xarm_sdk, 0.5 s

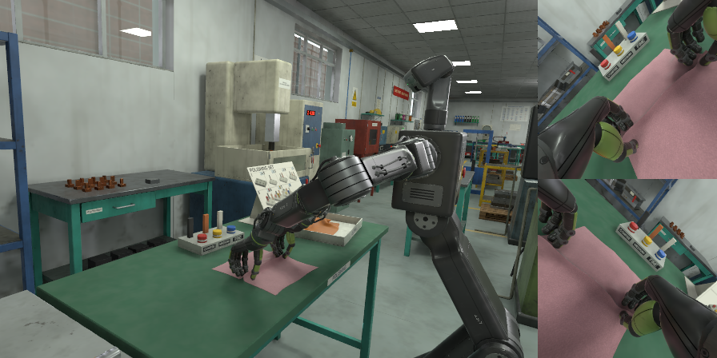R 436 190 16, 1 1 -100, 100 7 2, 10, tips 16 39 122, 21 63 124, 4 65 125, -12 64 122, -28 66 109. L 446 383 17, 3 0 -100, -96 26 -2, 22, tips 15 -25 124, 21 -63 125, 4 -63 125, -13 -62 122, -27 -64 110. Base. Camera -117 1206 472, 52 -84 -16, -85 -53 5
right.set_servo_cartesian([435.9, 189.8, 16.4, 179.1, -0.3, 94.2])
right.set_gripper_position(91)
right.move_thumb(16.3, 38.8, 121.5)
right.move_index(21.1, 62.8, 124.4)
right.move_middle(3.9, 65.3, 124.5)
right.move_ring(-12.4, 63.7, 121.7)
right.move_little(-28.0, 65.7, 109.5)
left.set_servo_cartesian([445.8, 382.7, 16.9, -178.6, 0.7, -105.3])
left.set_gripper_position(198)
left.move_thumb(14.7, -25.5, 124.1)
left.move_index(20.7, -62.8, 125.4)
left.move_middle(4.2, -63.0, 125.3)
left.move_ring(-12.7, -61.7, 121.9)
left.move_little(-27.3, -64.0, 109.5)
base.move(0.0, 0.0, 0.0)

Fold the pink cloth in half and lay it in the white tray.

right.set_servo_cartesian([431.6, 190.4, 16.9, 179.2, -0.3, 94.3])
right.set_gripper_position(43)
right.move_thumb(15.3, 37.5, 124.0)
right.move_index(21.1, 57.6, 125.0)
right.move_middle(3.9, 56.9, 125.2)
right.move_ring(-12.4, 53.1, 121.8)
right.move_little(-27.7, 53.7, 109.5)
left.set_servo_cartesian([442.4, 383.0, 16.1, -178.5, 0.6, -105.4])
left.set_gripper_position(124)
left.move_thumb(14.4, -25.5, 124.2)
left.move_index(20.7, -53.3, 125.5)
left.move_middle(4.2, -53.4, 125.3)
left.move_ring(-12.7, -50.6, 121.6)
left.move_little(-27.5, -52.8, 109.6)
base.move(-0.1, 0.0, 0.0)
